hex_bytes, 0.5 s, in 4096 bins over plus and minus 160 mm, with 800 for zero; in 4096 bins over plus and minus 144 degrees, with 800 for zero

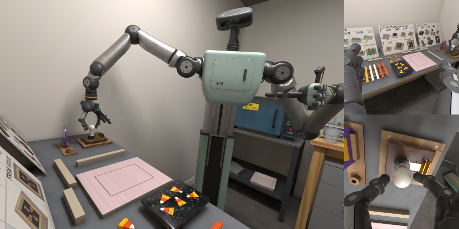R -420 243 840, 1 100 -1, 48 0 88, 39, tips 0 -30 144, 23 102 129, 0 27 146, -23 102 129. L 388 -8 520, -94 7 -32, -32 5 95, 126, tips 0 76 145, 23 -74 147, 0 -74 147, -23 -74 147. Base. Camera 338, 1 17 99, 100 -8 0

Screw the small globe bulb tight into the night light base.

8038037FE7FF7FC4B3AF4800800800800800800800800800800800800800800800800800800000800800800800800800800800800800800800800800800
